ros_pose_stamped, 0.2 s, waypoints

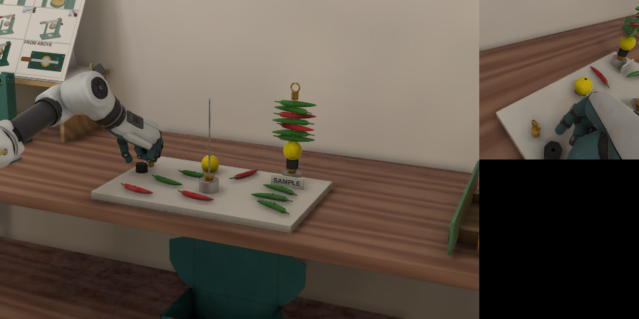R 584 -259 870, 41 24 -88, 50 -86 0, 22, tips 15 21 125, 15 73 125, 6 43 74, -10 41 66, -21 39 60. Base. Camera -836 -1057 1380, 88 36 -30, 38 -92 2
pose: {position: {x: 0.5840, y: -0.2590, z: 0.8697}, orientation: {x: -0.937, y: -0.252, z: -0.234, w: 0.063}}
gripper: {position: 0.0223}
thumb: {thumb_x: 0.0151, thumb_y: 0.0207, thumb_z: 0.1246}
index: {index_x: 0.0152, index_y: 0.0726, index_z: 0.1253}
middle: {middle_x: 0.0062, middle_y: 0.0434, middle_z: 0.0743}
ring: {ring_x: -0.0097, ring_y: 0.0406, ring_z: 0.0660}
little: {little_x: -0.0213, little_y: 0.0391, little_z: 0.0597}
base: {forward: 0.0000, left: 0.0000, turn_left: 0.000}

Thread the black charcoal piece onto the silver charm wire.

pose: {position: {x: 0.5846, y: -0.2595, z: 0.8637}, orientation: {x: -0.937, y: -0.252, z: -0.234, w: 0.063}}
gripper: {position: 0.0225}
thumb: {thumb_x: 0.0153, thumb_y: 0.0205, thumb_z: 0.1246}
index: {index_x: 0.0150, index_y: 0.0729, index_z: 0.1256}
middle: {middle_x: 0.0061, middle_y: 0.0435, middle_z: 0.0742}
ring: {ring_x: -0.0097, ring_y: 0.0406, ring_z: 0.0661}
little: {little_x: -0.0207, little_y: 0.0394, little_z: 0.0592}
